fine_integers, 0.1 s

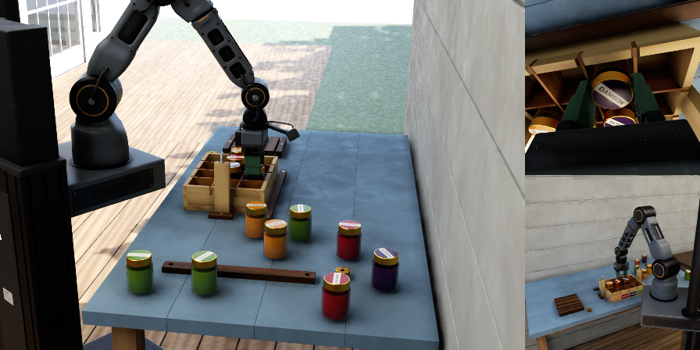R 340 -264 892, 0 0 -100, -81 -59 0, 47. Base. Camera -872 -1470 1492, 67 65 -34, 70 -71 1
34024,-26372,89167,27993,-14246,37,4687,0,0,0

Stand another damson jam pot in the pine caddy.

34003,-26322,88999,27985,-14251,18,5782,5,-2,3
